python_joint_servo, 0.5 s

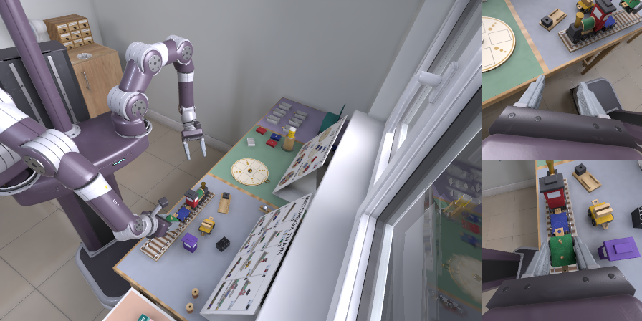R joints -24 25 83 46 -108 -45 -140, 353 110 67, -16 66 -73, 97 23 -1, 47. L joints 99 38 43 100 57 42 -2, 153 410 75, 62 -29 -73, -43 -90 0, 64. Torso joints 721. Base. Camera 848 -166 891, -44 59 -68, 74 67 9
right.servo_j([-0.427, 0.433, 1.443, 0.797, -1.880, -0.778, -2.451])
right.gripper.move(0.047)
left.servo_j([1.730, 0.659, 0.752, 1.753, 0.993, 0.741, -0.036])
left.gripper.move(0.064)
torso.move(0.721)
base.move(0.000, 0.000, 0.000)

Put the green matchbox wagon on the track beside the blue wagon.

right.servo_j([-0.444, 0.502, 1.456, 0.747, -1.823, -0.755, -2.490])
right.gripper.move(0.043)
